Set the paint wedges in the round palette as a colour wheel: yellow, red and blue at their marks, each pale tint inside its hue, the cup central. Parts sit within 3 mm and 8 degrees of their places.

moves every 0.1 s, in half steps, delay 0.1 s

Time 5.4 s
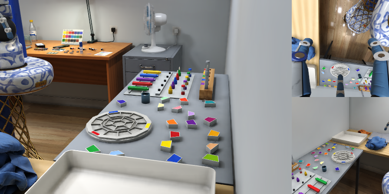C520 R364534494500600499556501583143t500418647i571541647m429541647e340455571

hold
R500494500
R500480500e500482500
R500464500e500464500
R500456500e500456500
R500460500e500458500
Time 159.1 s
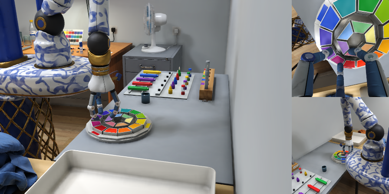C520 R459603487500600500524500403044t500470647i526515647m474515647e456465519

R497508529500554500500
R500518510
R500524500502502502500
R500528498
R500528500502498502500
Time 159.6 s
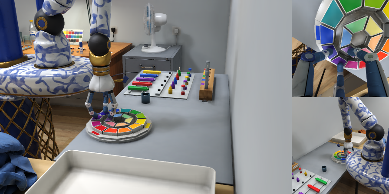C520 R459606492499600501491500400043t500470647i524514646m474515646e459467519

R502530500503498504500
Rt500499500i504502503
R502528498t500499501i505503504
Ri506503504
Ri507504505m498500503
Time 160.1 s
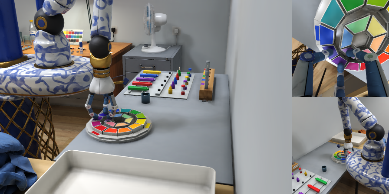C520 R458607492499600502491502400039t500471645i522512644m476514645e460468519

Rt500499502i508505506m497500504
Ri509506506
R502522500t500499502i510506506m496501504
R502500500i511507506
R506478501500492502500i511508506
R518476509500460498500i511507504
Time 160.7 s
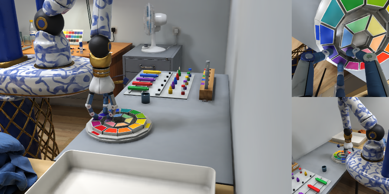C520 R458606492498600502491502400041t500470647i523513646m475514647e460467521

R530488521497426496500t500501499i500501499m501500499
R539496526497410496500i495497497m502500498
R541498527500408498500i494496497
R539498528502408500500i496497498
R537500524502414500500
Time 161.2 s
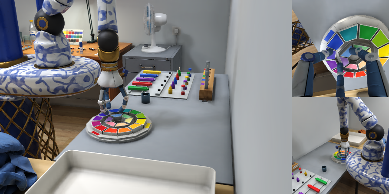C520 R468603498500600500560500420045t500471647i527516647m475515647e457464525

R523508514500448500500
R507518505
R502524500
R500528500502502502500
R500528500503500504500e522524488
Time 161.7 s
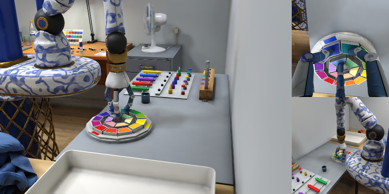C520 R472606501500600500582500443043t500470647i525514646m475514646e459466523

R500530500e523526490
R500530500m498501502e520524484
Rt500499501e515520481
Ri501502503m499501503
hold
